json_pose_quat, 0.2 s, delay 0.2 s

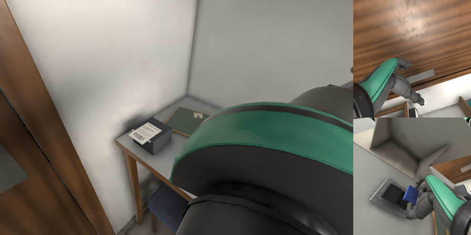R -172 -633 976, -3 -2 -100, 18 98 -2, 26, tips 16 19 106, 17 75 107, 6 45 63, -10 42 56, -22 41 51. L 345 220 1104, 21 -91 36, -98 -19 8, 96, tips 15 12 123, 21 -106 124, 4 -106 125, -13 -107 122, -28 -104 102. Base. Head -60 33. Camera 83 -77 1352, 37 -73 -58, -86 -50 8
{"right": {"position": [-0.172, -0.633, 0.976], "rotation": [0.013, -0.092, -0.996, 0.009], "gripper": 0.026, "thumb": [0.016, 0.019, 0.106], "index": [0.017, 0.075, 0.107], "middle": [0.006, 0.045, 0.063], "ring": [-0.010, 0.042, 0.056], "little": [-0.022, 0.041, 0.051]}, "left": {"position": [0.345, 0.220, 1.104], "rotation": [0.540, 0.456, -0.334, 0.624], "gripper": 0.096, "thumb": [0.015, 0.012, 0.123], "index": [0.021, -0.106, 0.124], "middle": [0.004, -0.106, 0.125], "ring": [-0.013, -0.107, 0.122], "little": [-0.028, -0.104, 0.102]}, "base": [0.000, 0.000, 0.000], "head": [-1.048, 0.575]}

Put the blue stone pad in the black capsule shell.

{"right": {"position": [-0.174, -0.639, 0.941], "rotation": [0.094, -0.094, -0.990, 0.047], "gripper": 0.011, "thumb": [0.017, 0.023, 0.106], "index": [0.017, 0.070, 0.106], "little": [-0.021, 0.041, 0.051]}, "left": {"position": [0.346, 0.220, 1.104]}, "head": [-1.045, 0.575]}
